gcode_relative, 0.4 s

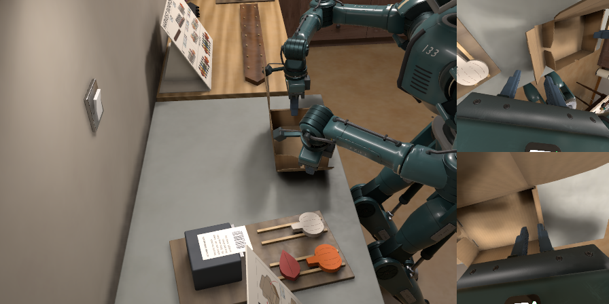R 438 -102 77, -1 0 -100, 0 -100 0, 20. L 426 230 142, -9 -46 -88, -40 -80 45, 49. Base. Camera 606 1173 927, 3 -78 -62, -100 0 -5

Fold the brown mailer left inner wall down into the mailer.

T1 G91 G1 X0.0 Y0.0 Z0.0 A0.0 B0.0 C0.0 S19.7
T2 G91 G1 X12.5 Y24.1 Z-25.9 A-4.3 B5.0 C13.7 S43.0
